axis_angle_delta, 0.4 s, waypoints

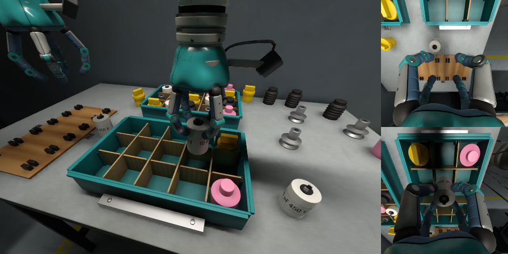R 360 60 136, 0 0 -100, -72 69 0, 36, tips 0 -26 122, 25 0 123, 0 23 123, -24 0 123. L 391 362 198, 0 0 -100, -69 -72 -1, 56, tips 0 35 123, 35 0 123, 0 -35 123, -34 0 123. Base. Head 14 37. Camera 161 22 283, 78 20 -60, 25 -97 0

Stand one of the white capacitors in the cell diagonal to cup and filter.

right position: 0.0 0.1 -2.5; rotation: 0.99 -0.16 0.00 0.1; gripper: 2.1; thumb: 0.0 1.3 -0.6; index: -2.5 0.0 -1.2; middle: 0.0 -2.3 -1.2; ring: 2.5 0.0 -1.2
left position: 0.0 -0.1 0.0; gripper: 5.6; thumb: 0.0 -0.1 -0.1; index: 0.0 0.0 -0.1; middle: 0.0 0.0 0.0; ring: 0.0 0.0 -0.1
base: 0.0 0.0 0.1
